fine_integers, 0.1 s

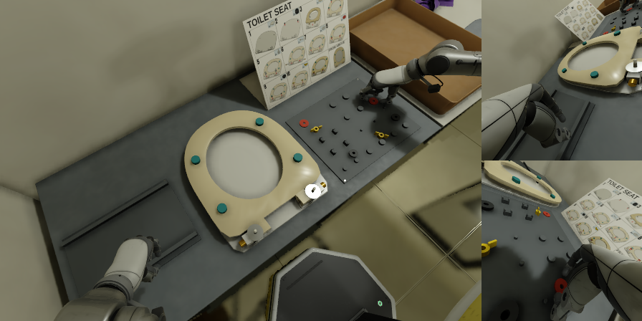R 532 -481 4, 0 -1 -100, 77 64 -1, 21, tips 15 25 122, 17 77 124, 7 47 80, -10 43 72. L 463 383 106, 0 0 -100, -87 50 0, 5, tips 16 -35 135, 17 -65 135, 7 -47 81, -11 -43 71. Base. Camera 295 226 711, 40 -22 -89, -56 -83 -4
53158,-48123,428,13404,28404,-126,2139,1539,2451,12224,1727,7715,12357,680,4706,8026,-1046,4342,7156,46320,38328,10570,15670,-27203,-11,486,1597,-3522,13473,1691,-6548,13504,696,-4710,8053,-1067,-4348,7128,0,0,0

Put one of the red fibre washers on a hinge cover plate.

53038,-48134,232,13411,28425,-178,1504,1637,2936,12223,1774,7224,12349,674,4675,8081,-1046,4346,7189,46323,38314,10585,15671,-27204,-14,477,1624,-3528,13475,1676,-6587,13508,691,-4702,8070,-1067,-4350,7157,-1,-1,-1
